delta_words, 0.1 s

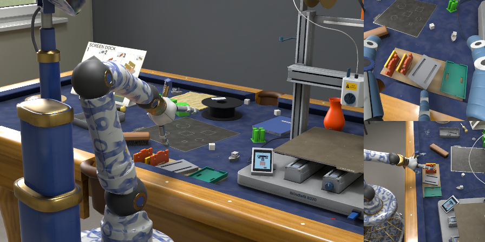R -26 591 1886, 29 53 80, 69 46 -56, 142, tips 0 -82 147, 71 41 147, -71 41 147. Base. Camera 794, 0 30 95, 100 -1 0

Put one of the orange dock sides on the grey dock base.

R left 22 down 12 near 4 tipnear 5 ccw 6 tipleft 1t500500500i500500500m500500500 B500500500
